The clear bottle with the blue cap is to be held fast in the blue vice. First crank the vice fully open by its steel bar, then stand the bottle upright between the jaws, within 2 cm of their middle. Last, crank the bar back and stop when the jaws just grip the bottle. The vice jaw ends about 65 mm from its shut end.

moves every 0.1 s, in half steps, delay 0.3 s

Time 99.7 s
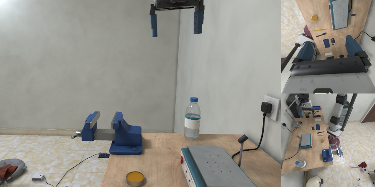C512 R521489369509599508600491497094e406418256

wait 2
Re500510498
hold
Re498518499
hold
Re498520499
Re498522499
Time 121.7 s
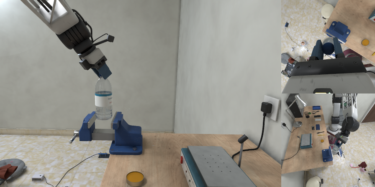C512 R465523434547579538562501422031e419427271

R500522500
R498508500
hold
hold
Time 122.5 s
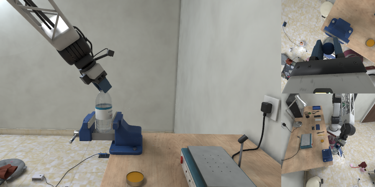C512 R465535434548579538562500422031e420429275

hold
R500500500500500500525
hold
hold
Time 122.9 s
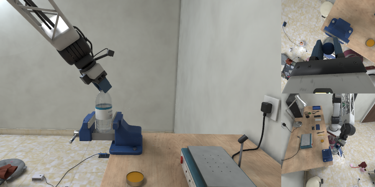C512 R465535434548579538562500422031e420429275

hold
hold
hold
R495494497
R485478487
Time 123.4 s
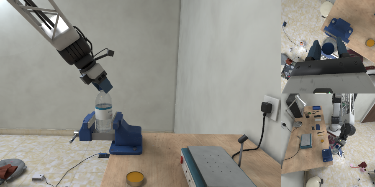C512 R465535434548579538562500422054e420429275

R466466479501502498500
R441466477504508489500
R421480480506514480500
R409496483508518475500
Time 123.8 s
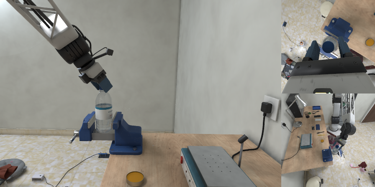C512 R464533433548579538562500422056e419428273

R404510486510520473500
R403514488510520471500
R405520488509522469500
R413526490509522469500
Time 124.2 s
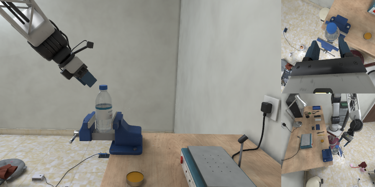C512 R449529428560571536555496417056e419430267

R432530492510520473500e484522553
R464520494e490522529
R489508498501504496500e499520504
Re502518491
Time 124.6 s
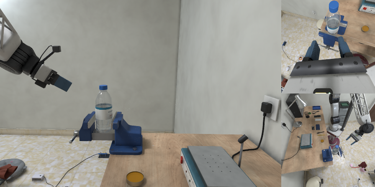C512 R429532426579553530540492409056e417433275

Re502520491
R500502500500500498460e502520493
R487520497504508489460e493522520
R476544493509516477460e482526552
